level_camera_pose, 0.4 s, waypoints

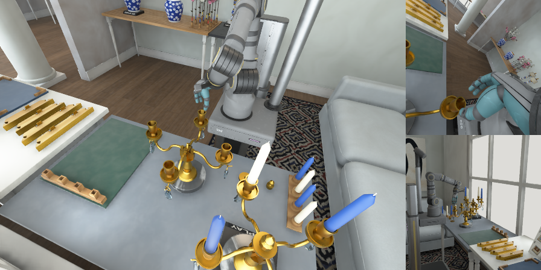R 24 387 552, 2 100 -2, -42 3 91, 40, tips 13 13 105, 21 65 105, 6 66 105. Base. Camera 656, 5 70 71, 100 -7 0
R506597388502600498458503591040t500500500i500500500m500500500 B500500500

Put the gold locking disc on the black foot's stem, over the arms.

R506596388503600499458503591040m500500501
